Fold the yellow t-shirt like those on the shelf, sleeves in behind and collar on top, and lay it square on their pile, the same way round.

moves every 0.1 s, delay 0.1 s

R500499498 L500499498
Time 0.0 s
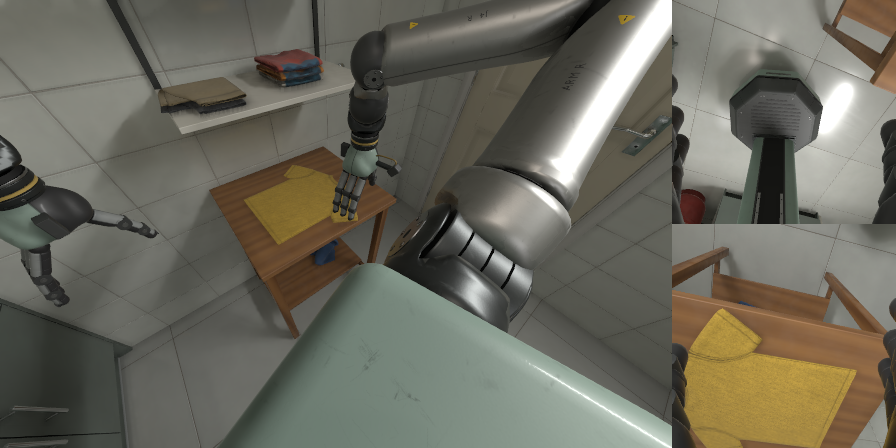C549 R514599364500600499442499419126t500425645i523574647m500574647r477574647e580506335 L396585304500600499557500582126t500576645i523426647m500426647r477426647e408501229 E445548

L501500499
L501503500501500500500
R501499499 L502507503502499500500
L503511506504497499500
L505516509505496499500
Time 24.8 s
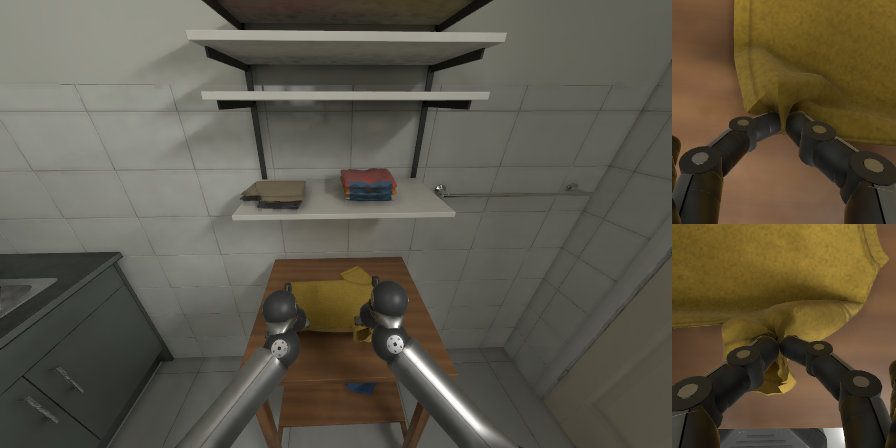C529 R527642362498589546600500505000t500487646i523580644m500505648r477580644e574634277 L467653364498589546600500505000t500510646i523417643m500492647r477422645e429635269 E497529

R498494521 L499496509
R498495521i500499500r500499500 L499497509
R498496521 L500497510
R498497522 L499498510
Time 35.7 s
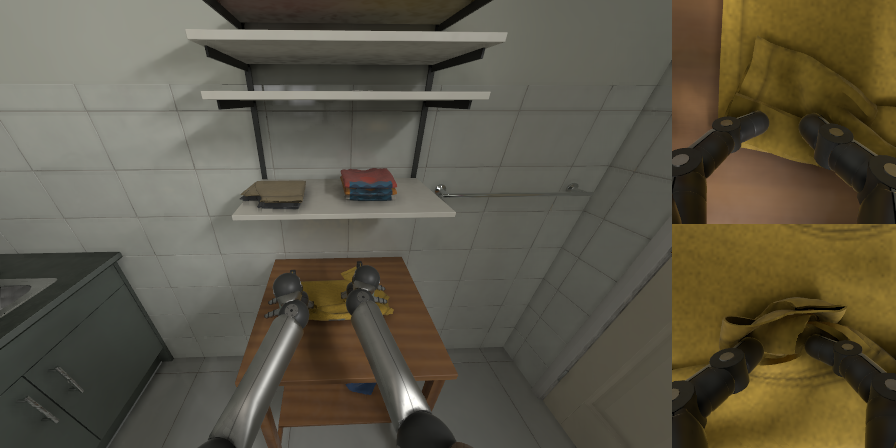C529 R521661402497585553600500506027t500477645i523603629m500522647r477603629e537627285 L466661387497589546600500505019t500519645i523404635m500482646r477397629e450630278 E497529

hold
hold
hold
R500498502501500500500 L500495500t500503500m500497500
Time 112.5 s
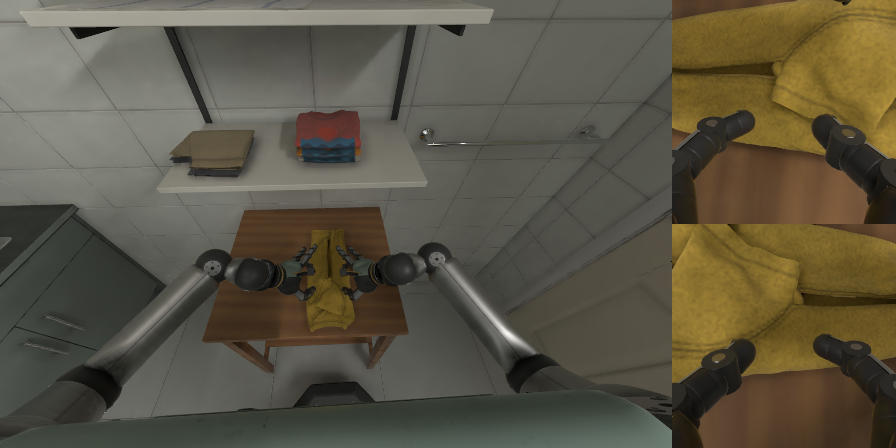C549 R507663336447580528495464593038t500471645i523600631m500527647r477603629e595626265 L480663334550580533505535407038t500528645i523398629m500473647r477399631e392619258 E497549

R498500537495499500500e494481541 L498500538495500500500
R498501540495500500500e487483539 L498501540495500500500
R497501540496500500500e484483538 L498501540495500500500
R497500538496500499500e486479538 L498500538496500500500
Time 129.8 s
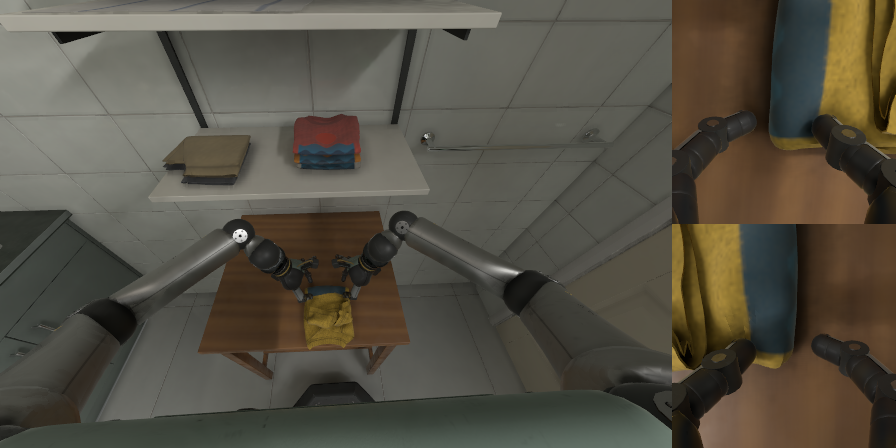C549 R508673334461592497494500600036t500472645i523602629m500526647r477602629e596605296 L477674331540592502506500400036t500528645i523399631m500474646r477397629e394606281 E497549

R500505499495500498500e492494510 L501505499495500501500e508494512
R500505499495500498500e492494510 L500505499495500501500e507494511
R500504499e494496507 L500503499e505496508
L500501499
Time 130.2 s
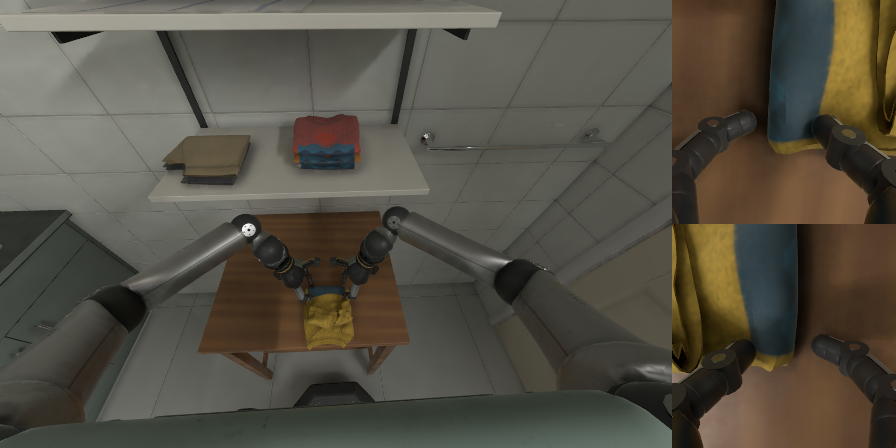C549 R507676334463592489494509599036t500472645i523602629m500526647r477602629e592602300 L477677331538592494506491401036t500528645i523399631m500474646r477397629e397603286 E497549

R501500499 L500500499500500500500
hold
hold
hold
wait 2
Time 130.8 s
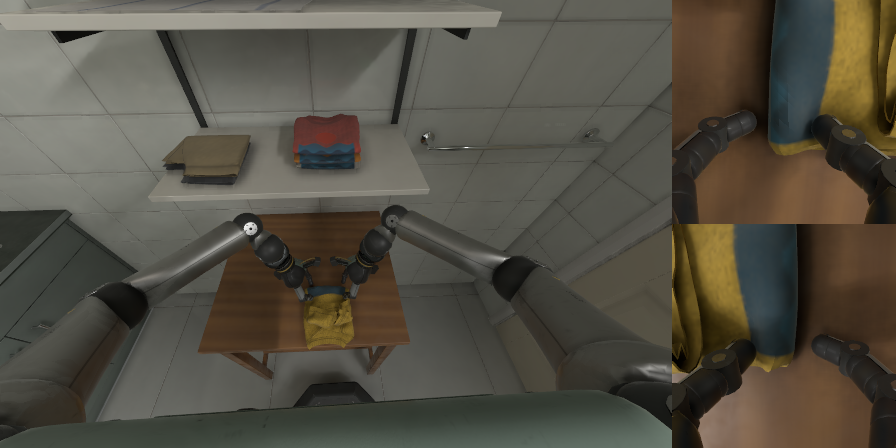C549 R507676334463592488494510599036t500472645i523602629m500526647r477602629e591602301 L477677331538592493506490401036t500528645i523399631m500474646r477397629e397603287 E497549

Rt500499501 Lt500501500
hold
hold
hold
hold
hold
hold
hold
Rt500499500
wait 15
Rt500500499
hold
hold
hold
Rt500500501
hold
Rt500499501m500499500 Lt500500501i500498498m500501500
Rt500503501m500495500 Lt500496500m500504500
R501501497t500504500e501497502 L500500497t500495500m500505500e499496502
R501501496t500505500m500495500e503494503 L500500496t500495500e497494503
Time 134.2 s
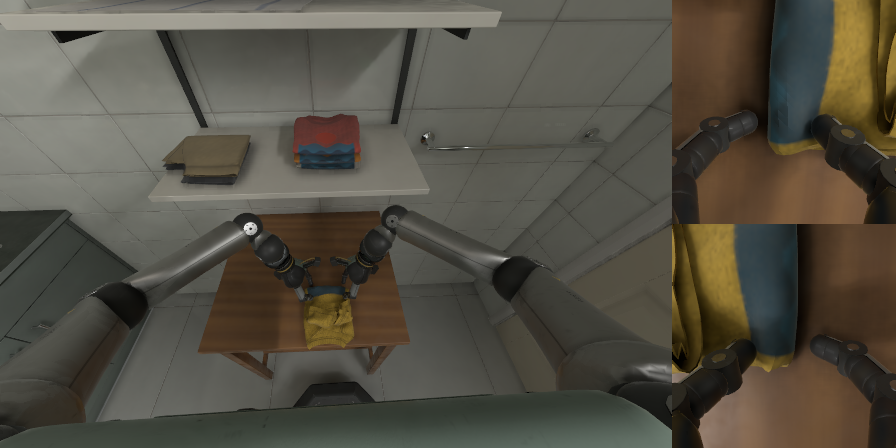C549 R508676334463592488494510599033t500473645i523602629m500524647r477602629e592602301 L477677331538592493506490401033t500527645i523400631m500476646r477397629e397603287 E497549

R501500496t500505500m500495500e503494503 L500499497t500495500m500505500e498494503
R500500496t500505500m500495500e502495502 L501500496t500495500m500505500e498495503
R500501496t500504500m500495500e502495502 L500500497t500495500e498495503
R501501497t500504500m500495500e502495502 L500500497t500495500m500505500e498495503
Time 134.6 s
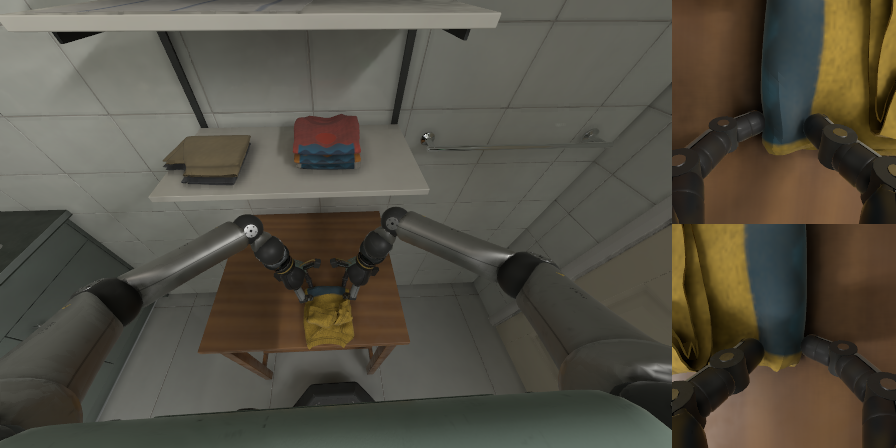C549 R508676333464592488494510599022t500478645i523602629m500518647r477602629e593599302 L477677330538592493506490401023t500521645i523400631m500481646r477397629e395601288 E497549

R501500497t500504501m500495500e502495502 L500499496t500495500m500505500e498495503
R500500496502500500500m500494500e503497500 L500499496501500500500t500495500m500505500e497497500
R500500495503500500500t500504500m500494499 L501499496503500500500t500495500m500505500
R501501495504500500500t500505500m500493499 L501500495504500500500t500494500m500506500
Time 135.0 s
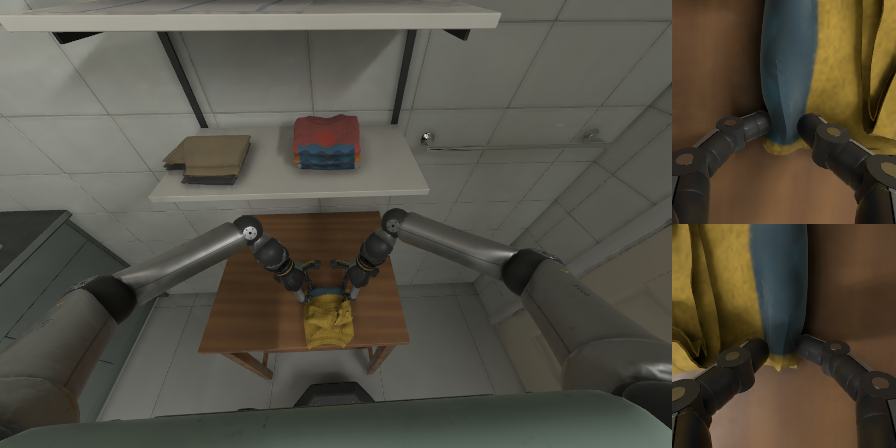C549 R508676332464593490494509599015t500481645i523602629m500514647r477602629e595597302 L477677329538592494506491401015t500518645i523400631m500485647r477397629e394599288 E497549

R501501495504500501500t500506500m500493499 L500500495505500500500t500494500m500506500
R500501496505500501500 L500500496505500501500t500494499m500507499
R500501497507500500500t500505500m500494500 L500500497506500501500t500494500m500508499
R500501497507500500500t500501499m500493499 L500500498507500500500t500494500m500508499
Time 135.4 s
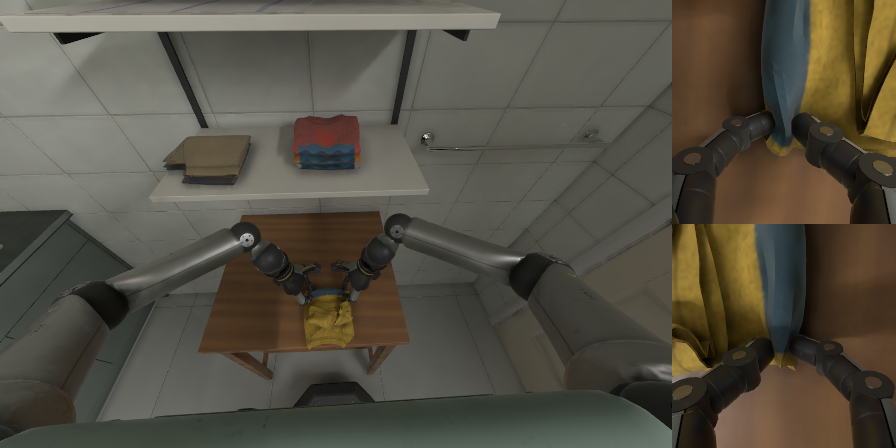C549 R508675331463593496494502600008t500485645i523602629m500511648r477602629e597598301 L477677327537593500506498400007t500513645i523400631m500488648r477397629e391599286 E497549

R500501497507500500500m500492499 L500499498507500500500t500499500m500508499
R500501498505500500500t500505498m500491496 Lt500494498i500498498m500510496
Rt500517493i500497503m500475486r500497503 L500501499502500500500t500482491i500501500m500528485r500504504
Rt500526487i500495504m500462474r500494505 Lt500472484i500503503m500541472r500506505
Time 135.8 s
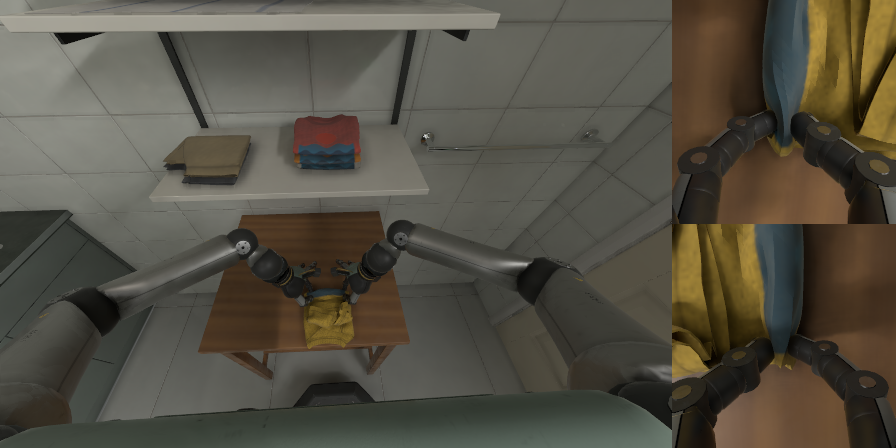C549 R508675331463593503494494600005t500485645i523602629m500508648r477602629e600599299 L477676327537593507506505400005t500512646i523400632m500490649r477397629e389600283 E497549

Rt500530483i500494505m500458467r500494505 Lt500468481i500505504m500545466r500506505
Ri500494505r500494505 Li500505504r500506505
Ri500494505m500458468r500494505 Li500506504r500506505
Ri500493505r500494505 Li500505504r500507505
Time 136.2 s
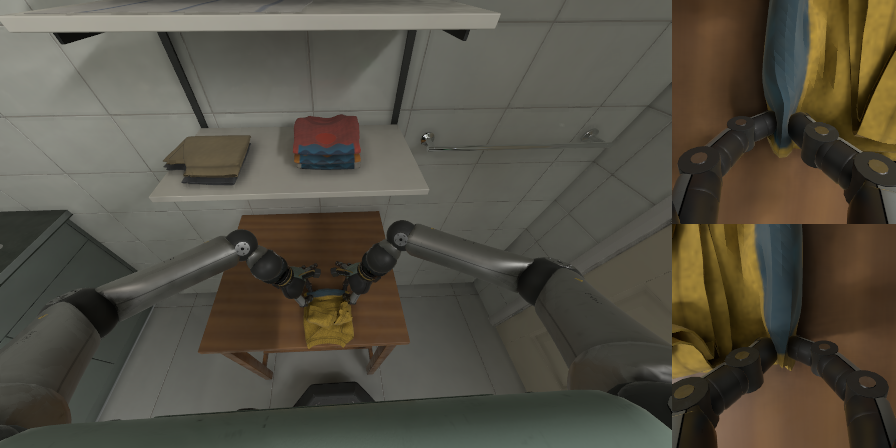C549 R508675330463593503494494600002t500488644i523596634m500508647r477596635e600599298 L477676327537593508506506400002t500510645i523406636m500490648r477404635e389600283 E497549

Ri500493504r500494504 Li500504503
R500501499i500493504r500496503 Li500505503r500504503
Ri500493504r500497502 Li500503502r500505503
R500499497504500500500i500493504r500497502 L500497498503500501500i500501500
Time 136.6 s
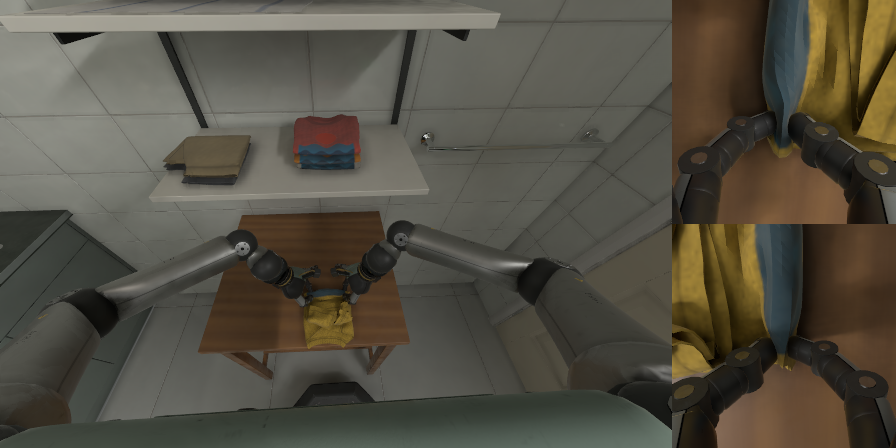C549 R508675330463593503494494600002t500488644i523588639m500508647r477590639e600599298 L477676327537593508506506400002t500510645i523412641m500490648r477410639e389600283 E497549

R501495494507500501500i500493504r500499501 L500494495507500501500i500502501r500502501
R501492491509500501500i500493503r500499501 L500491492510500501500r500502501
R501490490510500501500i500495503 L500490490510500500500i500504502r500503501
R500487491512500501500r500500499 L500487491511500500500
